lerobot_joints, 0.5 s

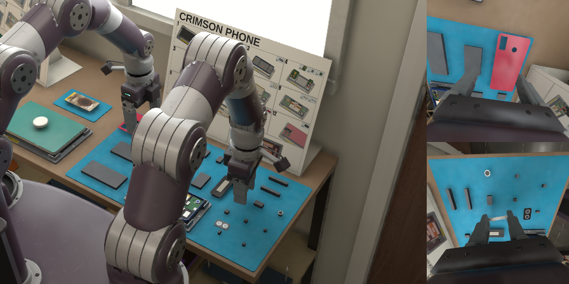R joints -5 32 28 92 -1 27 -92, 457 -154 48, 1 -1 -100, -99 -15 -1, 40. L joints -2 41 22 77 1 40 -90, 524 175 68, 0 -1 -100, 100 -2 0, 84. Torso joints 712. Base. Camera -397 -586 1066, 63 38 -67, 52 -85 1
{"right_j1.pos": -5.3, "right_j2.pos": 31.9, "right_j3.pos": 28.1, "right_j4.pos": 92.4, "right_j5.pos": -1.1, "right_j6.pos": 27.1, "right_j7.pos": -92.2, "right_grip.pos": 42, "left_j1.pos": -1.5, "left_j2.pos": 40.5, "left_j3.pos": 21.9, "left_j4.pos": 77.0, "left_j5.pos": 0.6, "left_j6.pos": 40.5, "left_j7.pos": -90.2, "left_grip.pos": 89, "t1.pos": 711.9, "forward.pos": 0.0, "left.pos": 0.0, "turn_left.pos": 0.0}

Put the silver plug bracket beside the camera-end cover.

{"right_j1.pos": -22.5, "right_j2.pos": 27.8, "right_j3.pos": 30.1, "right_j4.pos": 97.3, "right_j5.pos": 0.3, "right_j6.pos": 24.5, "right_j7.pos": -71.7, "right_grip.pos": 41, "left_j1.pos": -1.5, "left_j2.pos": 40.4, "left_j3.pos": 21.9, "left_j4.pos": 77.1, "left_j5.pos": 0.6, "left_j6.pos": 40.4, "left_j7.pos": -90.2, "left_grip.pos": 89, "t1.pos": 711.8, "forward.pos": 0.0, "left.pos": 0.0, "turn_left.pos": 0.0}
